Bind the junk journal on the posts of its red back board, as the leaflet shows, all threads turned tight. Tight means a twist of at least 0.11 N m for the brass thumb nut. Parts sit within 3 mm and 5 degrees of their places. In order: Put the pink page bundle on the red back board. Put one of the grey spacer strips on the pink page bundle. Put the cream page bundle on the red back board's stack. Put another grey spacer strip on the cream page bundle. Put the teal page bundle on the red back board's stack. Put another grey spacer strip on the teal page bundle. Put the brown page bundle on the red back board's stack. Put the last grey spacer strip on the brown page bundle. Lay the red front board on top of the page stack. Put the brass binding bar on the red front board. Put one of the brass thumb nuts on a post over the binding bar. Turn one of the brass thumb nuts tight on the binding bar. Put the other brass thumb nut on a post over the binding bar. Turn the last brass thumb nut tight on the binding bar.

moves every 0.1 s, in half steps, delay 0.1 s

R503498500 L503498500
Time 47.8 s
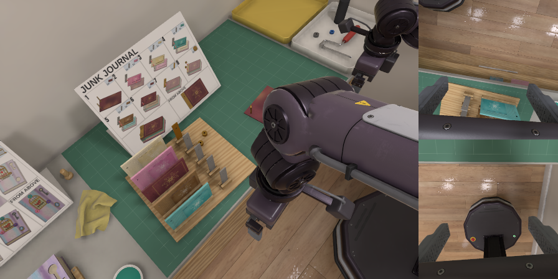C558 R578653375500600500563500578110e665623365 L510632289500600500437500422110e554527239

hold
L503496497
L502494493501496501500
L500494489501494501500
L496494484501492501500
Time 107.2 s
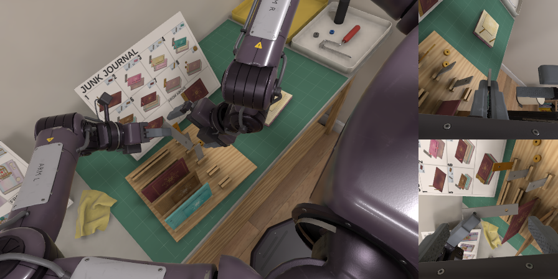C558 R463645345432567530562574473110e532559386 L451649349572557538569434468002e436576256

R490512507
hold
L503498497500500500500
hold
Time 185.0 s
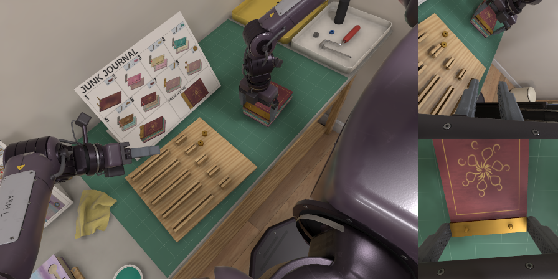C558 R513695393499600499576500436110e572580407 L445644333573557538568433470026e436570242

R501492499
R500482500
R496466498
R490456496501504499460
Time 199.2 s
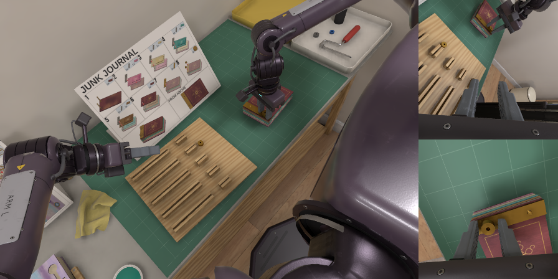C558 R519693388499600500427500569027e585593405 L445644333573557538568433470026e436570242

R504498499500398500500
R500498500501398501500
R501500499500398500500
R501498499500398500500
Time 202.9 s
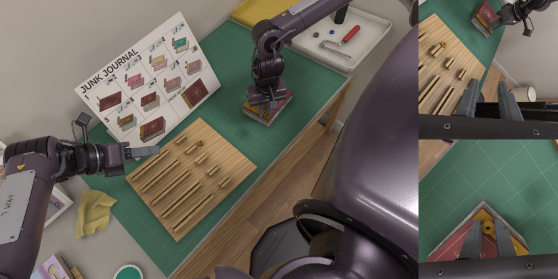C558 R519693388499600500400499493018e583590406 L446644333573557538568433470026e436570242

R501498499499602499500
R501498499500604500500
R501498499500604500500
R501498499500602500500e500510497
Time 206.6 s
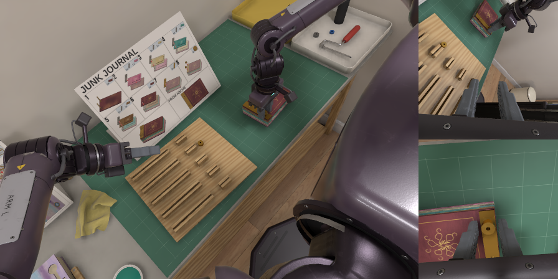C558 R518693388500600499447499415028e580585407 L446644333573557538568433470026e436570242

R501500499501398501500
R501500499500398500500
R503498500500398500500
R501498499501398501500e482480501
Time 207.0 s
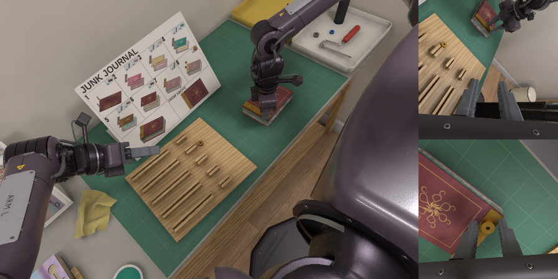C558 R519693388500600499523500403028e579583407 L446644333573557538568433470026e436570242

R501498499501406501500
R501498499500442500500
R501498499500480500500
hold
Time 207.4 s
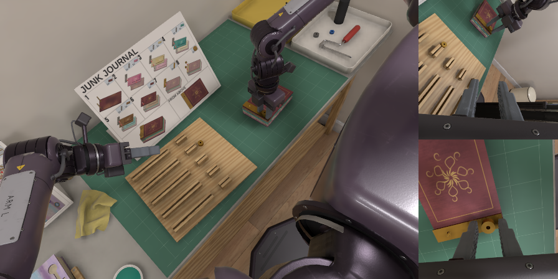C558 R518693388499600500563500423028e577580407 L445644333573557538568433470026e436570242

R501498499500500500472
hold
hold
hold
hold
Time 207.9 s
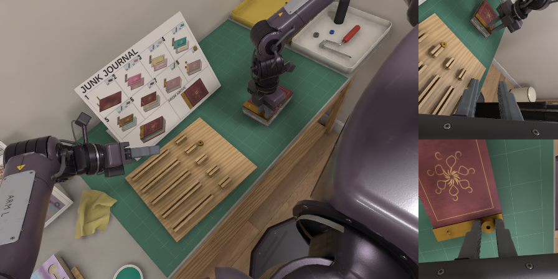C558 R518693388499600500564500423018e577580407 L446644333573557538568433470026e436570242

hold
R503500500500508500500
R501500499500544500500
R501500499500582500500
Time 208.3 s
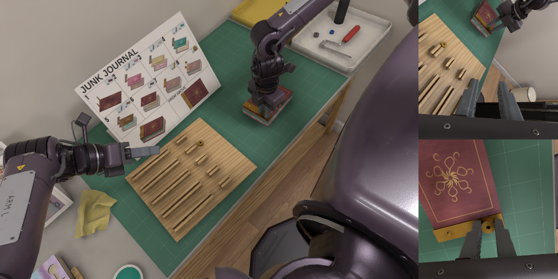C558 R518693388499600500552500414018e577581407 L445644333573557538568433470026e436570242

R501500499500598500500
R501500499500602500500
R501500499500604500500e504514499
R501500499499602501500
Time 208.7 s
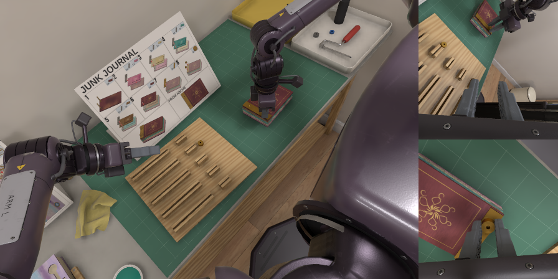C558 R518693388500600500477500403018e579584407 L446644333573557538568433470026e436570242

R503500497499602501500
R503500497499602499500
R503500497499602499500e499510499
R501500499500602500500
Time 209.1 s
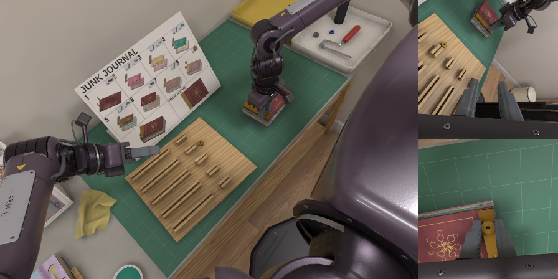C558 R518693388500600500415500447018e581587406 L446644333573557538568433470026e436570242

R501500499500602500500
R501498499500602500500
R501498499499602501500
R500498497499604501500
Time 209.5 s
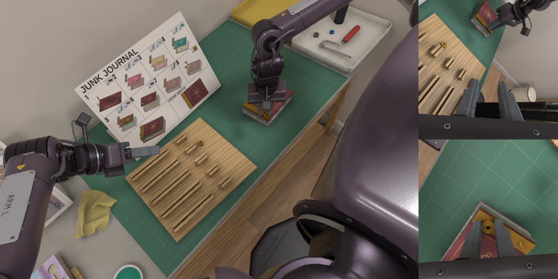C558 R519693388499600500402499522018e584591406 L446644333573557538568433470026e436570242

R500498497500604500500e497512497
R501498499500602500500
R501498499499602499500
R501498499499602499500
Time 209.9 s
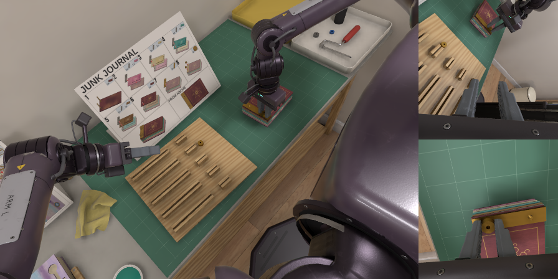C558 R519693388500600500447500585017e585594405 L446644333573557538568433470026e436570242

R501498499500602500500e500510497
R501498499500602500500
R501498499500602500500
R501498499500602500500
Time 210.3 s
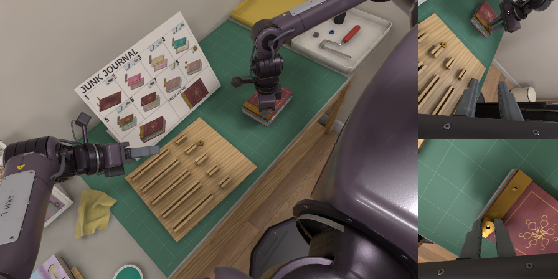C558 R518693388500600500522500597017e586596404 L445644333573557538568433470026e436570242

R501498499500602500500e500510497
R501498499500596500510
R503498500500560500500
hold
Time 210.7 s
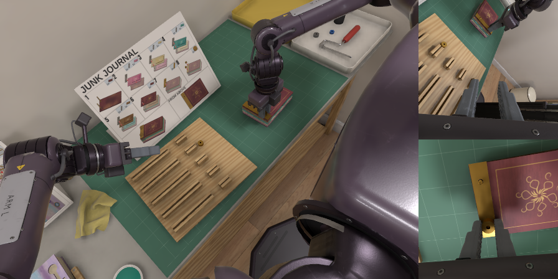C558 R518693388500600500577500564017e587598403 L445644333573557538568433470026e436570242

hold
hold
hold
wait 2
R500500497500456500500
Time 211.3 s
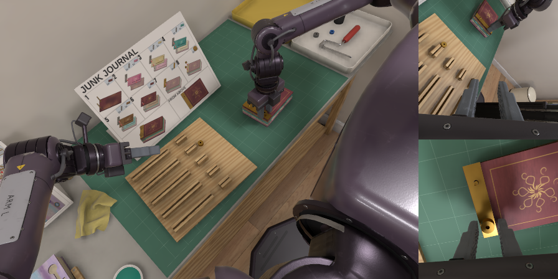C558 R519693388500600500577500564027e587598403 L445644333573557538568433470026e436570242

R500500497500414500500e491488505
R501498499501400501500
R500498500501398501500
R501498499500398500500
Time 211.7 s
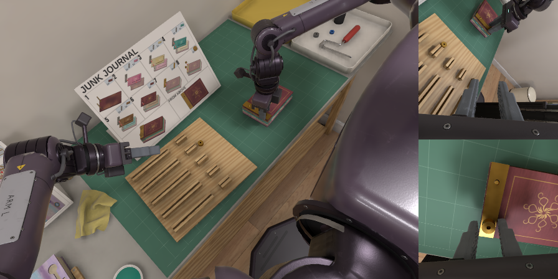C558 R518693388499600500526500596027e586596404 L445644333573557538568433470026e436570242

R501498499500398500500
R501500499500398500500e489484505
R501500499500396500500
R501498499501398501500
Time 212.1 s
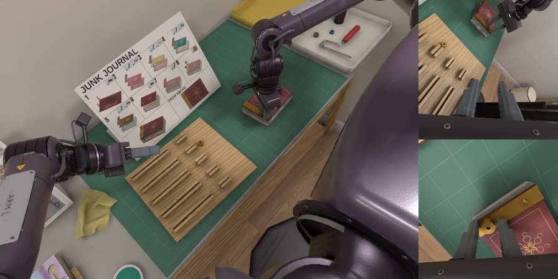C558 R518693388500600500459500591027e585594405 L446644333573557538568433470026e436570242

R501498499501398501500
R503498500500398500500
R501498499500398500500e484484504
R501500499501398501500
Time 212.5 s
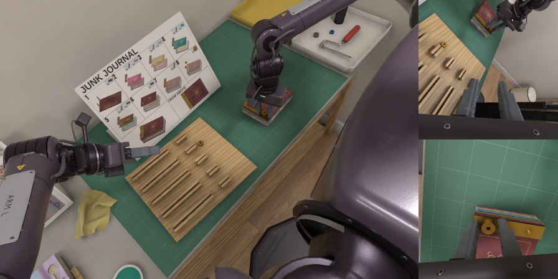C558 R518693388500600499403500526027e583590406 L446644333573557538568433470026e436570242

R499498499501398501500
R501498499501398501500
R501500499500398500500
R501500499500398500500e483484502
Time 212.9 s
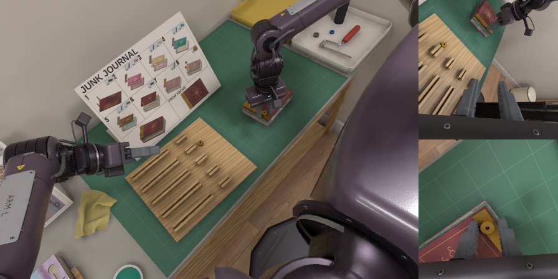C558 R518693388499600500413499450027e581588406 L445644333573557538568433470026e436570242

R501498499501398501500
R501498499501396501500
R501500499500398500500
R501500499500398500500
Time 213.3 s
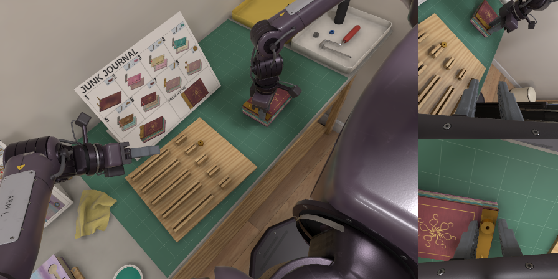C558 R518693388500600500474500403027e579585407 L445644333573557538568433470026e436570242

R501498499501398501500e482480501
R501498499501398501500
R500498500500406500500
R501498499500442500500
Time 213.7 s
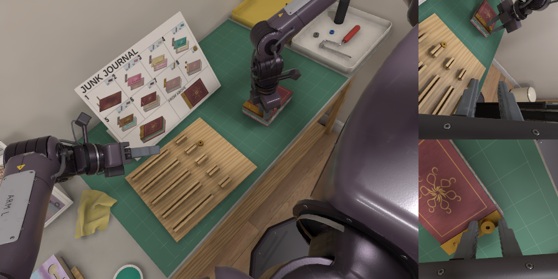C558 R518693388499600500541500409027e577581407 L446644333573557538568433470026e436570242

R501498499500480500500
hold
R504500499500500500473
hold
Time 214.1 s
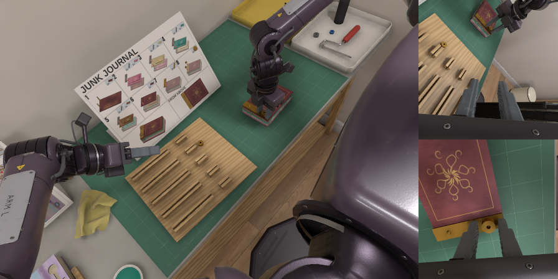C558 R518693388500600500564500423027e576580407 L446644333573557538568433470026e436570242

R501498499
hold
hold
hold
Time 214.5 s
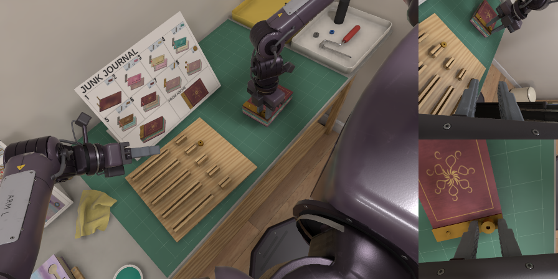C558 R518693388500600500564500423019e576580407 L446644333573557538568433470026e436570242

R501500499500508500500
R501500499500544500500
R501500499500582500500
R501500499500598500500
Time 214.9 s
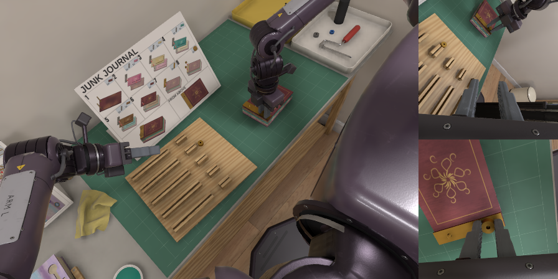C558 R518693388500600500544500410017e578582407 L446644333573557538568433470026e436570242

R501500499500602500500e504514499
R501500499500602500500
R501500499500602500500
R503500497499602501500
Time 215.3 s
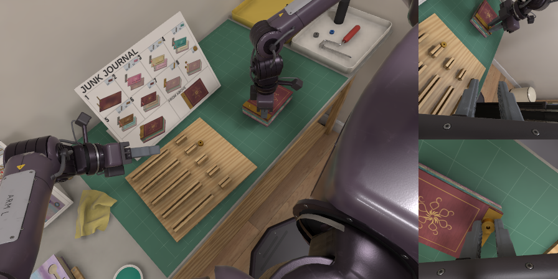C558 R518693388500600500468500405017e580586407 L446644333573557538568433470026e436569242

R503500497499602501500
R502500496499602499500e499512499
R500500497499602499500
R500500497500602500500
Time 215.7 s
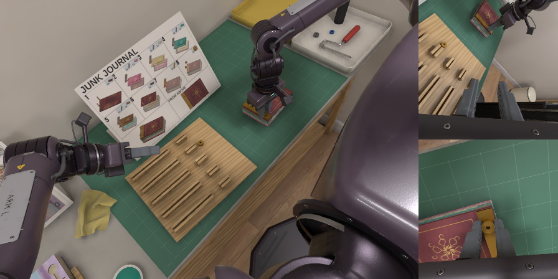C558 R518693388500600500411500455017e581589406 L446644333573557538568433470026e436570242

R501500499500604500500
R501500499499604501500
R501500499499602501500e500510497
R500500497500602500500
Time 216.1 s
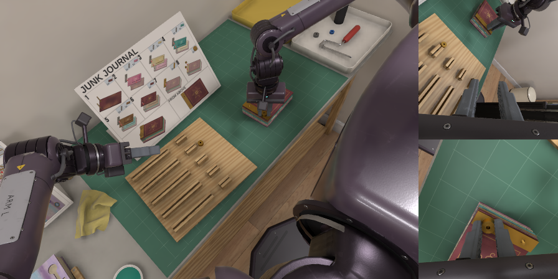C558 R518693388500600500403500523017e583591405 L446644333573557538568433470026e436570242

R500500497500602500500
R501500499500602500500
R500500500499602501500
R500500500499602501500e500510497
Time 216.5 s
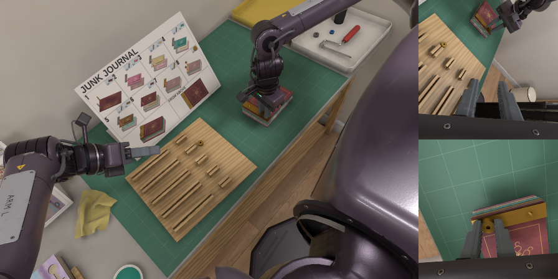C558 R518693388500600500455500590017e585595405 L446644333573557538568433470026e436570242

R500500500500604500500
R501500499499602499500
R501500499497602500500
R501500501499602501500
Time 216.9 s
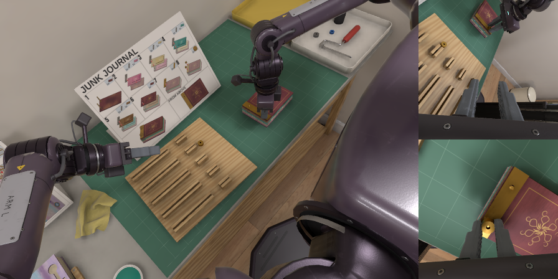C558 R518693388500600500532500595017e586597404 L445644333573557538568433470026e436570242

R501500501500596500510e500508497
R503500500500560500500
R501500499500520500500
hold
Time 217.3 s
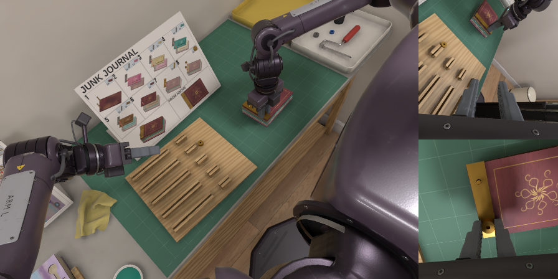C558 R518693388500600500577501564017e586598403 L445644333573557538568433470026e436570242

hold
hold
hold
hold
R501498499500456500500
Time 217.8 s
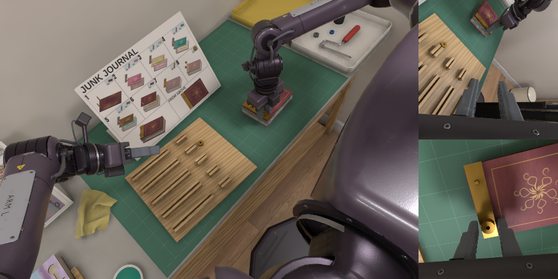C558 R518693388500600500577500563027e586599403 L446644333573557538568433470026e436570242

R501498499500412500500
R501498499501400501500
R500498500501398501500e491486505
R503500500500398500500
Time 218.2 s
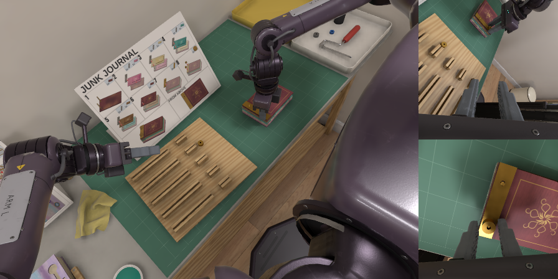C558 R518693388500600500517500599027e585596404 L446644333573557538568433470026e436570242

R501498499500398500500
R501498499501398501500
R501498499501398501500e487486504
R501500499500398500500
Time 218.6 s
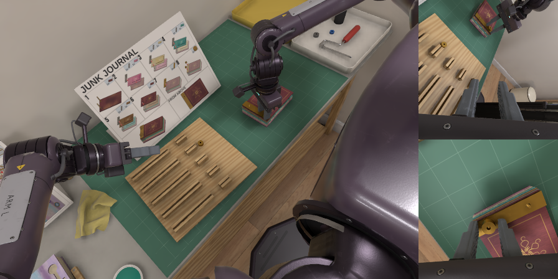C558 R518693388499600500442500582027e584594405 L446644333573557538568433470026e436570242

R499498499500396500500
R501498499501396501500
R501498499501398501500
R501500499500398500500e484484504
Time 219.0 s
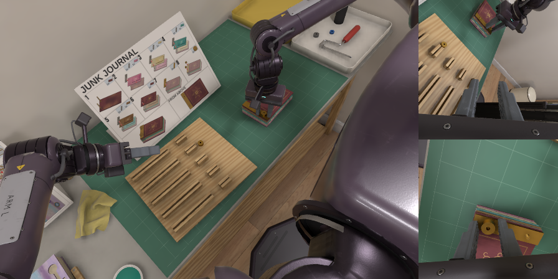C558 R518693388499600500401499516027e583591406 L445644333573557538568433470026e436570242

R501500499500398500500
R501498499501398501500
R503498497501398501500
R501498499501398501500e486482502
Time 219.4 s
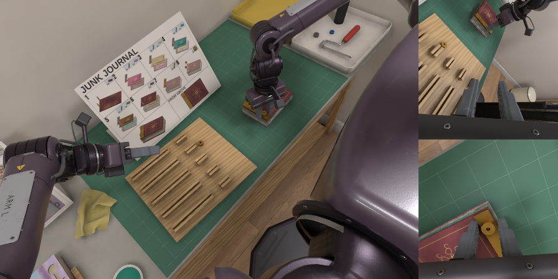C558 R518693388499600500413499450027e581589406 L445644333573557538568433470026e436570242

R501498499500398500500
R500498500500398500500
R500500500501398501500
R501500499501398501500
